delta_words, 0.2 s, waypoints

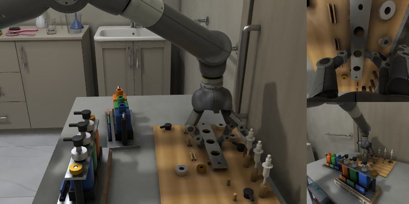R 171 502 818, 5 100 0, 100 -5 5, 35, tips 0 -31 175, 30 114 166, 0 28 178, -30 116 164. Camera 537, 0 42 91, 100 0 0

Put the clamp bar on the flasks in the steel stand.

R up 12 tipaway 0 close 15t500527489i500496503m500461482r500492505
